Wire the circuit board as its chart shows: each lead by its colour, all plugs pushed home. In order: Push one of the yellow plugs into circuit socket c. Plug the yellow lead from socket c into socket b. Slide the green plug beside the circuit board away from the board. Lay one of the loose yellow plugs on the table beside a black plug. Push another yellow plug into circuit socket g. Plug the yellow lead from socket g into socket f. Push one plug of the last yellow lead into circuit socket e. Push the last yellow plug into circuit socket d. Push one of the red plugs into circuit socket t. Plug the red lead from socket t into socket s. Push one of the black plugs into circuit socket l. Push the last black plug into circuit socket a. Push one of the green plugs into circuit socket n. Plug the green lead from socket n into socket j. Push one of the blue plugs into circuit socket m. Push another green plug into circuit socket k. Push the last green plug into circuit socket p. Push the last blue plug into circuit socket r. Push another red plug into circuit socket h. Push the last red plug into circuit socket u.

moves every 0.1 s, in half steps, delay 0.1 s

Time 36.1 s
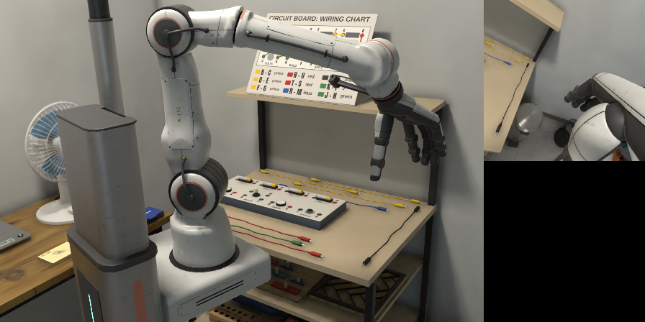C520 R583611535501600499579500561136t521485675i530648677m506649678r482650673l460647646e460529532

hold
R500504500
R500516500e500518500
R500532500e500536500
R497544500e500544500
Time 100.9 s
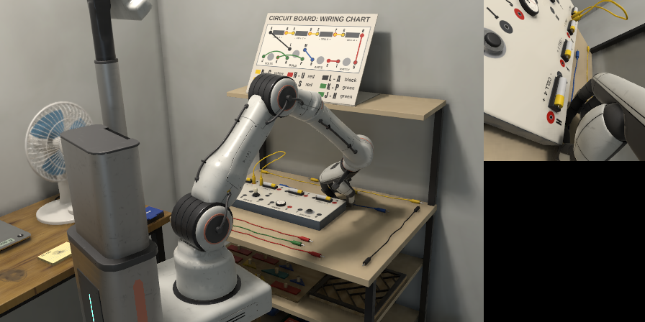C520 R576693662532591525439499579000t524552654i526578655m509564589r486561579l469559572e513574569

hold
hold
hold
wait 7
R514502483500498500500
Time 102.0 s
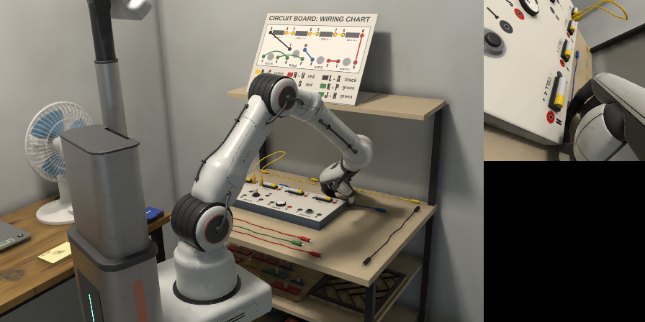C520 R576693662532591525439499579000t525552654i527579656m509564589r486561579l469559572e513574569

R530502471497496500500
R540502463496496502500
R542502460497496503500
R544502458497496503500
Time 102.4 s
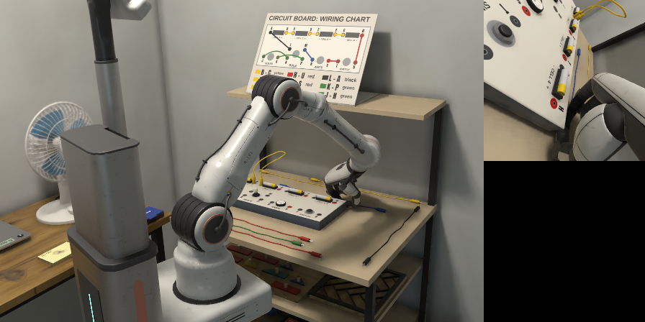C520 R582693657531592524437500578000t527553654i526579656m509564589r486561579l469559572e517576567

R544502458497496503500
R542502460497496503500
R544502461497496503500
R538504459495494503500
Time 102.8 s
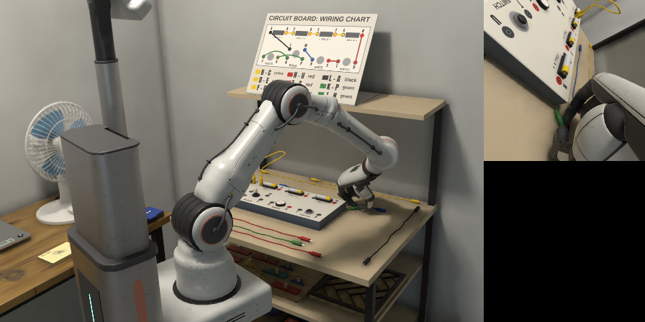C520 R592692648527593524435499576000t527553654i526580656m509564589r486561579l469559572e523580565

R529502454495492503500
R512502449495488506500
R496502446495486506500
R486500451493486505500
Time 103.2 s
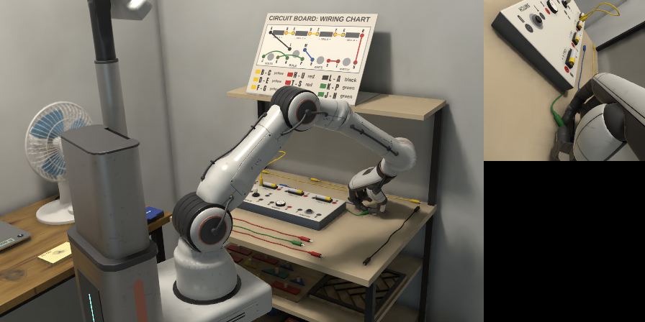C520 R595693639522595523430499571000t525553654i526580656m509564589r486561579l469559572e526582562

R486500459493488505500
R491500477
R498500490
Ri502488494
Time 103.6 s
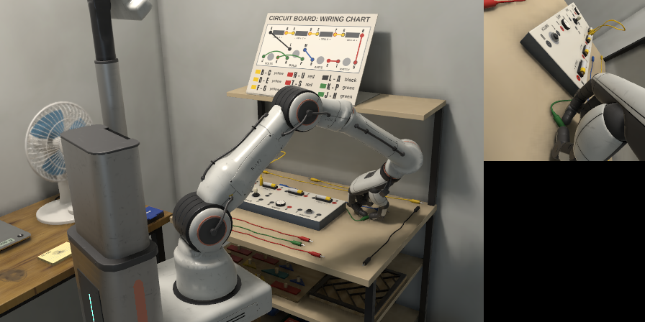C520 R592693632519596521425500567000t525553654i526579656m509564589r486561579l469559572e527581560

hold
hold
Rt502508496i501493497
Rt500501500i500499500
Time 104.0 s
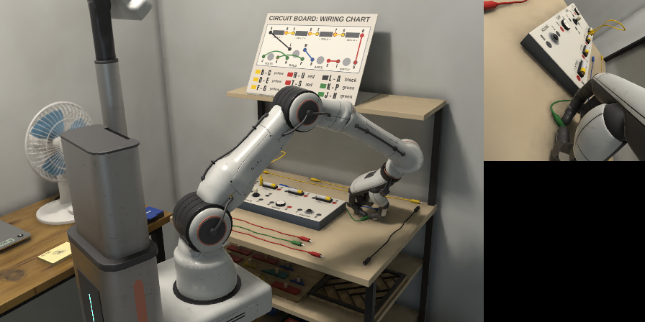C520 R592693632519596521426500567000t525553654i526579656m509564589r486561579l469559572e527581561

R498500499500498500500t500499500i500501500
Rt500498500i500502500
Rt500498500i500503500
Rt500497500
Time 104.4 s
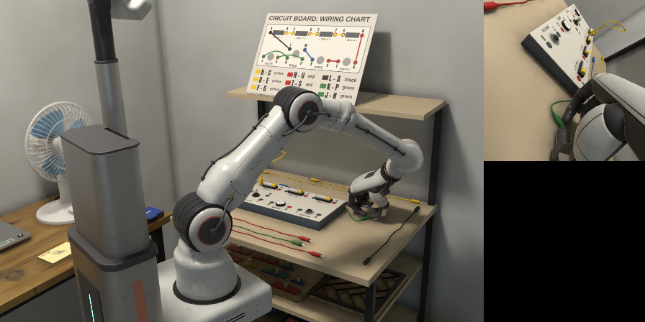C520 R592693632518596521425500566001t525551655i526582656m509564589r486561579l469559572e527582561

Rt500494500i499506500m500498505r500498503l500499502
Ri499505500m500499508r500497509l501497508
Rt500497500m500499508r500499507l500499506
Rm499500509r500499504l500499503
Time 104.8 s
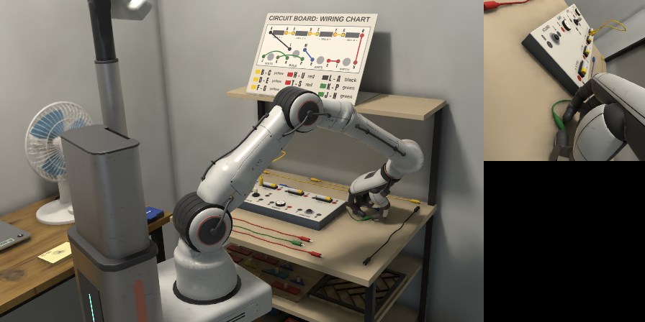C520 R592693632518596521425500566008t525546655i525587656m509563597r486558587l469557579e527582561

Rm499499507r500500503l500500502
Rm500499505
R498494499m500500503r500500503l501500502
R498482499m500500502r500500503l501500502
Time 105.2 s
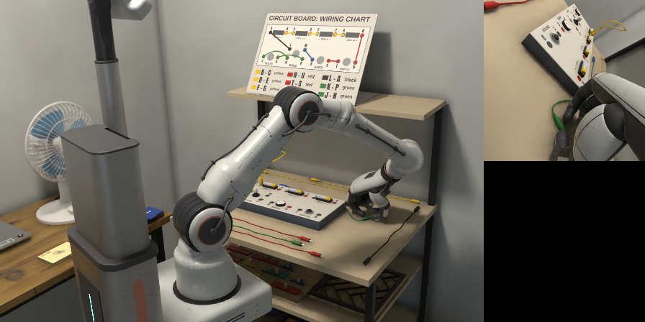C520 R592692632518596521425500566008t525546655i525588656m509562604r486558590l469557581e527581561

R503472503r500500503l500500502
R511468512t499500500m500500501r500500503l500500502
R519468521r500499502l500499502
R525472529
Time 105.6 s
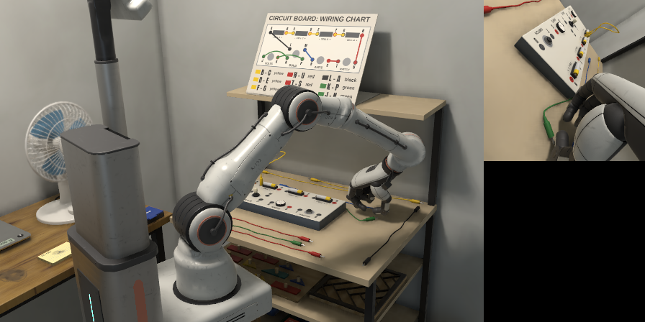C520 R595686635518596521425500566008t524546655i525588656m509562605r486558593l469556583e527582561

R523482525l501499501
R511492512
R502496501
hold
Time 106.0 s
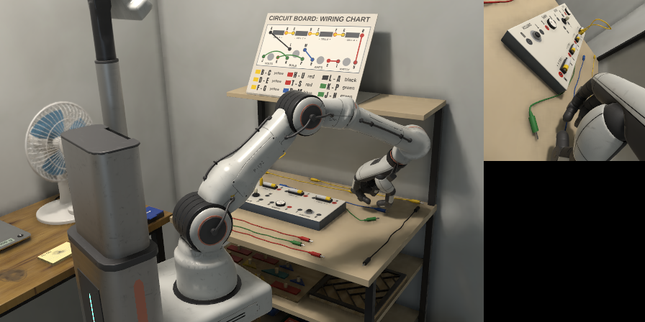C520 R598684638518596521425500566008t524546655i525588656m509562605r486557594l470555584e528584563

hold
R490484512502516491500t500495500i499505500
R478470529505530485500t499489500i498511500
R462466547503536481500
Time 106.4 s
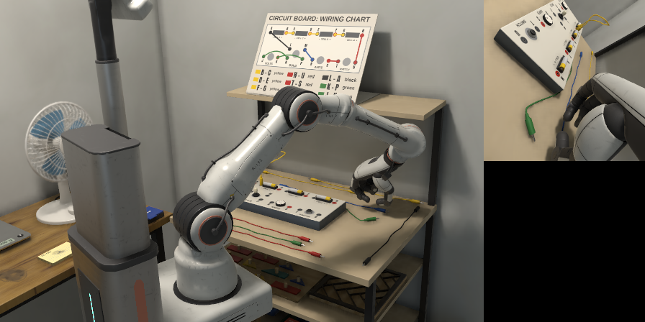C520 R595680643527594519435503576019t523538655i524596656m509562605r486557594l470555584e522578562

R456480560500536479500t500494500
R450488570500536476500i500501500
R448494569500534476500
R452494572500530476500
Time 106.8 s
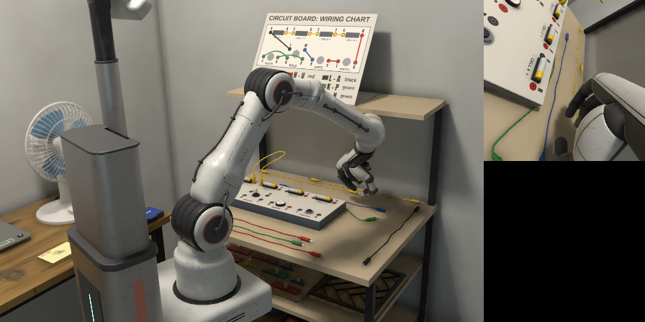C520 R588678655543590509457512589024t524535654i524599656m509562605r486557594l470555584e507568564

R455494574501526474500
R460494574504520477500
R468492568507514480500
R474492564507512482500
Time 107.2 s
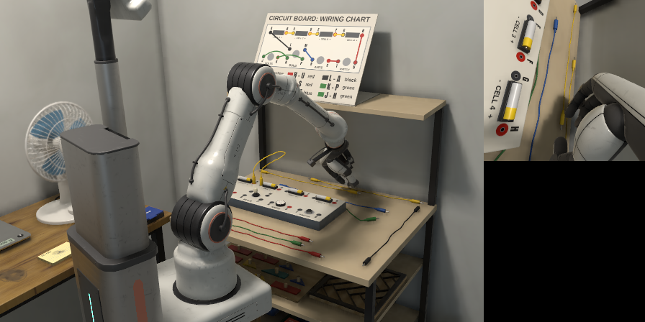C520 R581677670558582502474516595024t524535655i524598656m509562605r486557594l470555584e499567570

R476494561509508484500
R479494558510502485500
R480496551510500488500
R482496548511498491500
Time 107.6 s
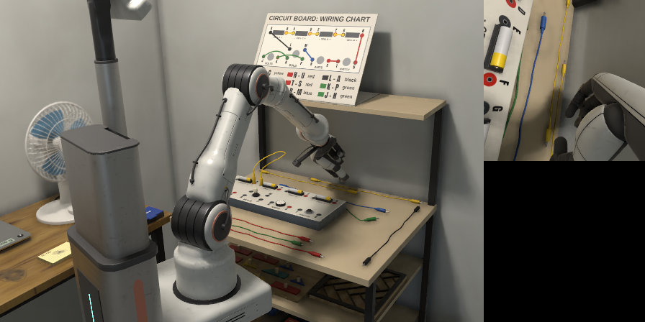C520 R577676684566575504480512597024t524535655i524598656m509562605r486557594l470555584e496569575

R486496541511496491500
R487496539511496491500
R485498542511494494500
R482500545511492494500
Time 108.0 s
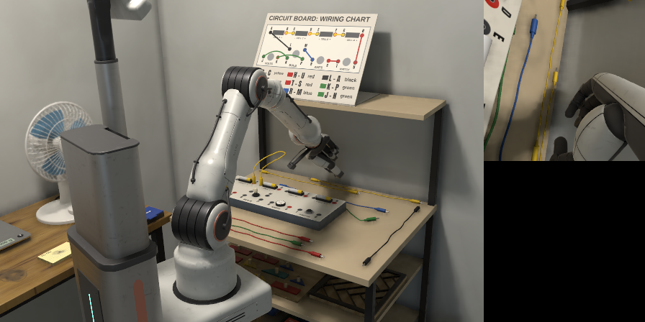C520 R575676693569571511477507597024t524535655i524598656m509562605r486557594l470555584e496571579

R482500545510490495500
R482502540508488497500
R480502536508486499500
R480506530506486502500
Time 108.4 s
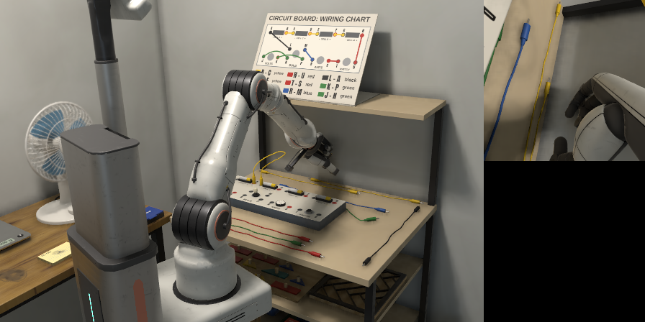C520 R572676703571568520471503596024t524535655i524598656m509562605r486557594l470555584e496574583

R477506533505484504500
R466516542505480504500
R458526546502478504500
R462528536499482504500
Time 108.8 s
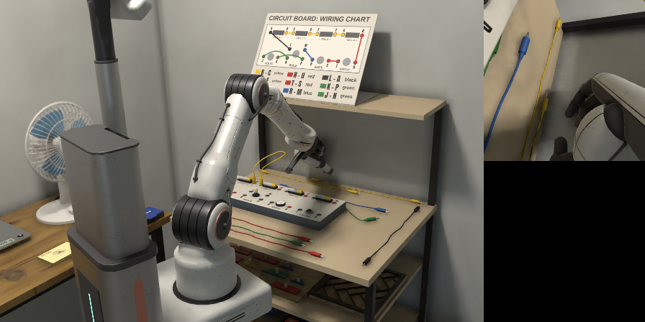C520 R564680712566569530458500591024t524535655i524598656m509562605r486557594l470555584e497578587

R475518520499486504500
R488510508
R497502500
hold
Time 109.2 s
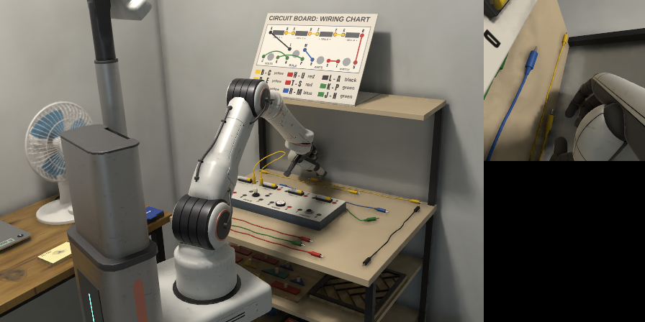C520 R561683715563570534453500588024t524535655i524598656m509562605r486557594l470555584e498580589

hold
hold
hold
R503502503
R505510510
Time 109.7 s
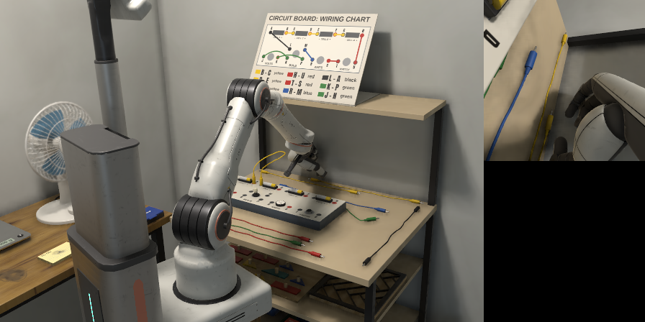C520 R561684716562570534453500588024t524535655i524598656m509562605r486557594l470555584e498580589

R506518511
R505522507
R503520503
R500522500
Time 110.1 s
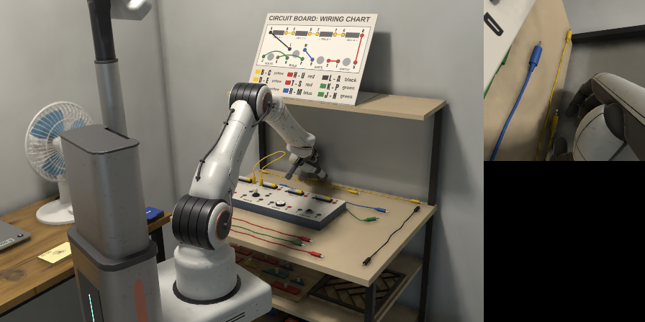C520 R562689718562571533453500588024t524535655i524598656m509562605r486557594l470555584e499584592

R500516500
R501510498
R500504497
hold
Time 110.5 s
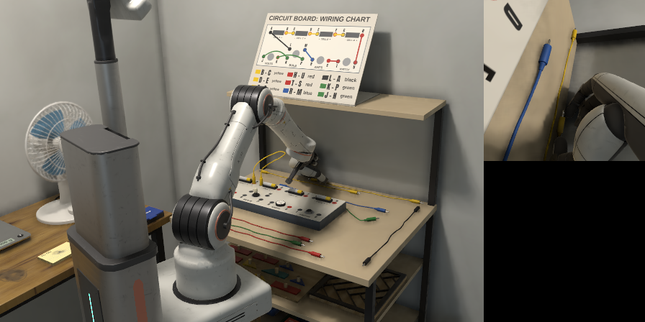C520 R562691718563570534453500588024t524535655i524598656m509562605r486557594l470555584e500585593

hold
Rt500504500i500497500
Rt501506500i501495500
hold
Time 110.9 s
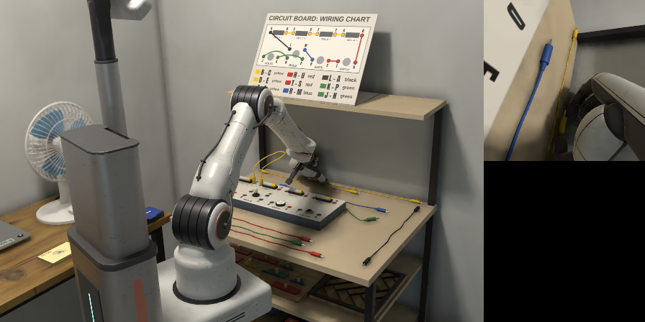C520 R562691718563570534452500588019t524538655i524596656m509562605r486557594l470555584e500586593

Ri500495500
Ri500495500
Rt500501500i500495500
Rt500502500i501495500
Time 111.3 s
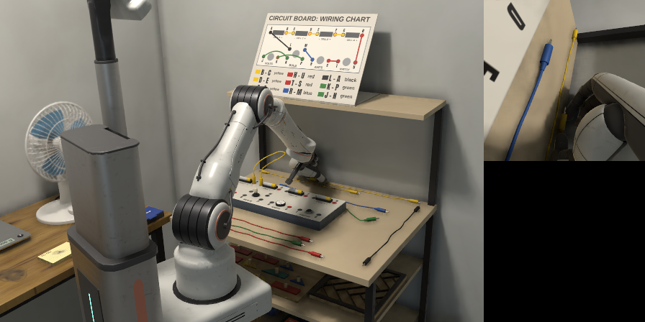C520 R562691718563570534452500588014t524541654i525590657m509562605r486557594l470555584e500586593

Rt500503500i501495500
Rt500504500i500495500
Rt500504500i500495500
Rt500504500i500495500
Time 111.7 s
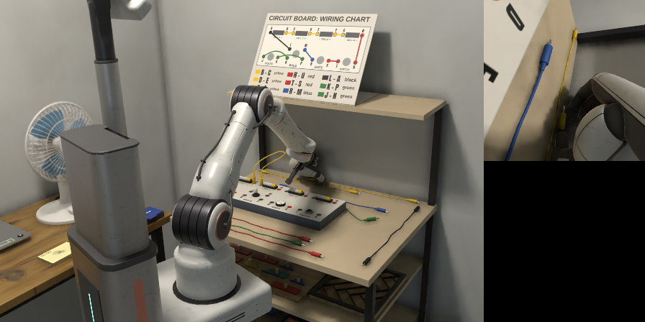C520 R562691718562570534453500588008t524545655i525585657m509562605r486557594l470555584e500586593

Rt500503500i501494500
Rt500504500i501494500
Rt500504500i501494500
Rt500504500i500494500
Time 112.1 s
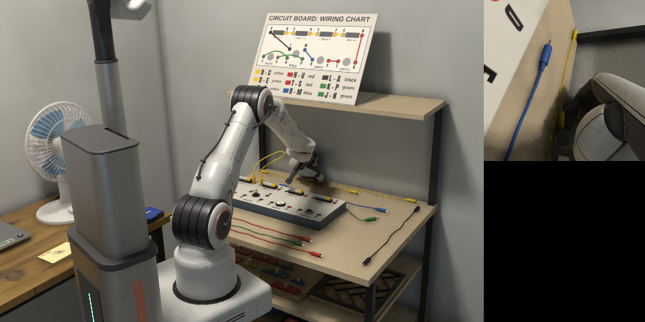C520 R562691718562570534453500588001t524549655i526580657m509562605r486557594l470555584e500585593

Rt500504500i500494500
Rt500504500i500499499
Rt501503498i501496497
Rt502508495i502491494m500500496r500501497l500501497
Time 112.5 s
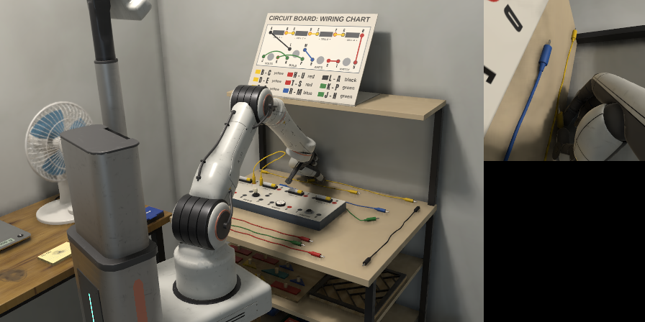C520 R562691718562570534453500588000t524552655i526577657m509562605r486557594l470555584e500585593

Rt502513493i503485492r500500496l501500496
Rm500500495r500500496l501501496
Rt501508497i501492497m500500495r500500496l501501496
Rt501510496i501490495r500500496
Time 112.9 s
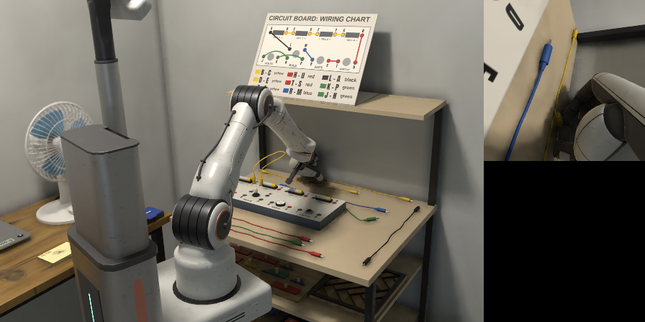C520 R562691718562570534453500588000t525555653i527573655m509562599r486557589l470556580e500585593

Rt502512495i502489494m500500496r500501496l500501497
Rt502513494i503488493m500500496r499501496l500501497
Rm500500496r499501496l500501497
Rm500500496r499501496l500501497
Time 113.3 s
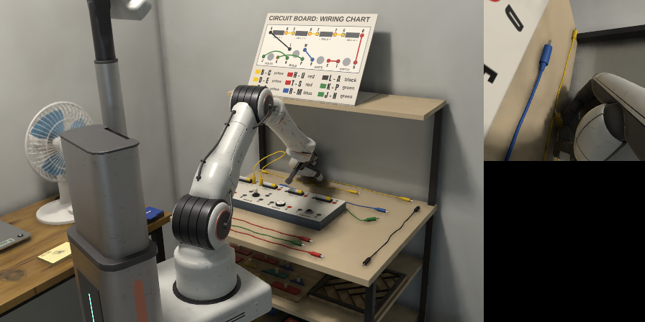C520 R562691718562571534453500588000t524555653i527572655m509562594r486558584l470558575e500585593

Rm500501496r500501497l500501497
Rr500502498
hold
Rm500501499r499502499
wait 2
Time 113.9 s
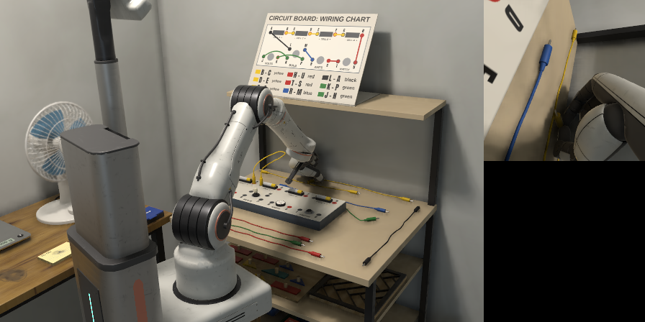C520 R562691718562571534453500588000t524555653i527572655m509564589r485560580l469559573e500585593

R501496498
R500492497
R500486494
R499480492t502513494i503487493r500501499
R499478489
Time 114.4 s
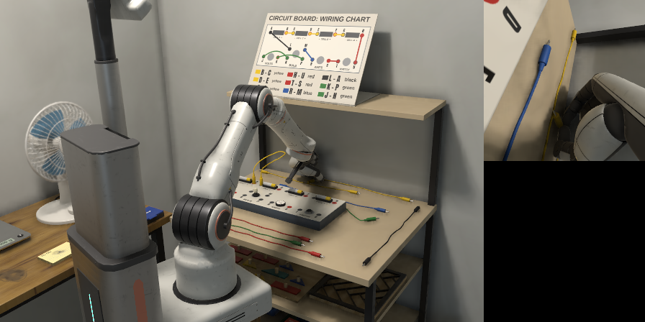C520 R562689717562570534453500588000t524555654i527572655m509564589r485560580l469559572e499584592

R499476489t502514494
R499476489t502515493i503487492
R499478489
R498484493t502514493i503487492
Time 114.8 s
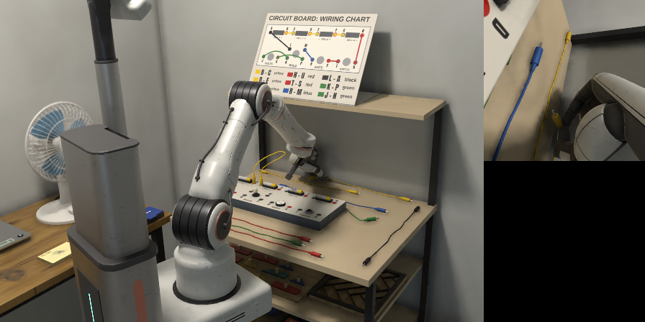C520 R562685715563570534452500588000t524555654i527572656m509564589r486561580l469559572e499581589

Rt501511495i502490494
Rt501508496i501492496m500500502r500500501l501500501
R500498497500502500500t501505498i501495498m500499504r500499503l501499503
Rt501504498i501496498m500499506r500498505l501498504
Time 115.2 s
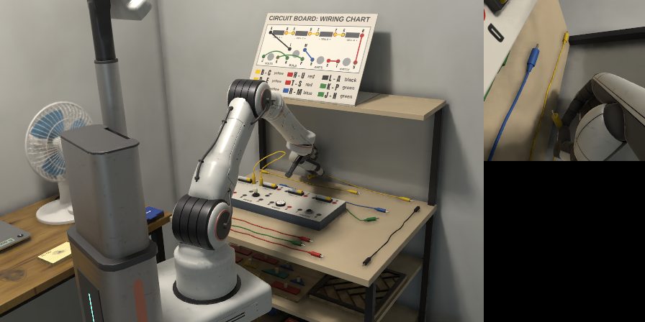C520 R562684715563570534453500588000t524555655i527572656m509563590r486561580l469559573e498580589

Rm500499506r500498505l501498505
hold
Rt501505498i501495498m499500503r500500502
Rt501506497i501495497m499500500r500501500
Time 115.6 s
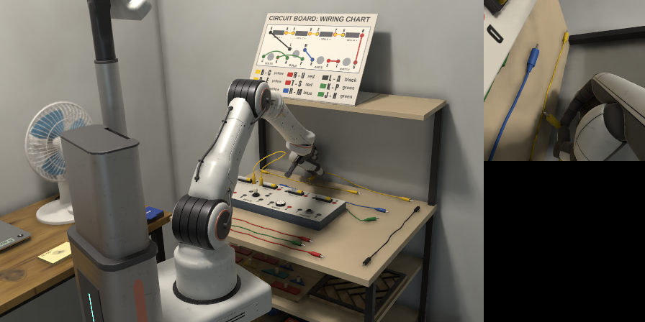C520 R562684715563571533453500588000t524555655i527572656m509562597r486558586l470557578e498580589

Ri501494497m500501497r500501498l500501498
R501492493502500501500t501507496m500500496r500501496l500501497
R504476480503500505500i501493496m500500496l501501497
R510458464506500508500m500501496r500501496l501501497
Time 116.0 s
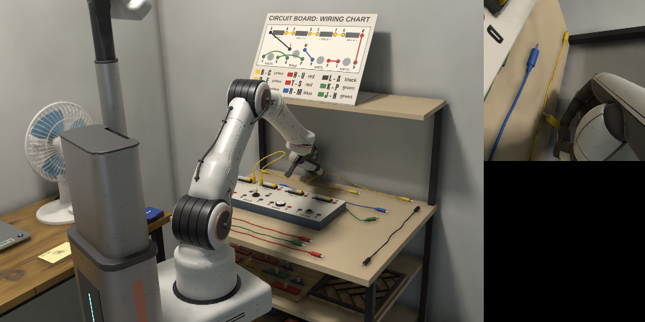C520 R562683714562571533453499588000t524555655i527572656m509562594r486560584l469558576e498579587

R507444448508500512500t501509496i501492496l500501497
R504438434507500514500t501510495i501492495m500501497r499501497
R494438424504498511500i502491494m500500499
R489444417503496508500t502511495i502490494
